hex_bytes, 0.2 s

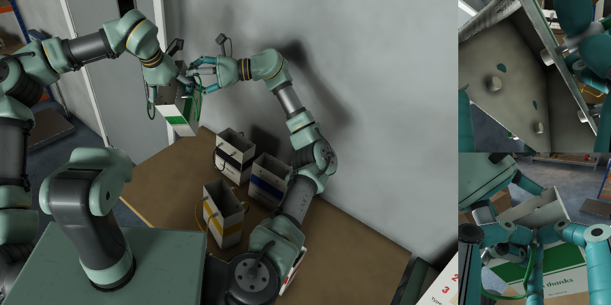R -95 413 761, -97 23 11, 22 56 80, 7, tips 0 -11 131, 10 6 132, -9 6 132. L -137 466 751, 23 89 41, 97 -17 -18, 70, tips 0 45 146, 31 -28 145, -33 -26 145. Base. Camera 1801, 4 68 73, 100 -6 0

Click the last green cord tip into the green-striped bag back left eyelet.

7FB803816800800800F4C8008008008008008008008008008008008008008008009E68008008007FF80E7FF80C7F47FF800800800
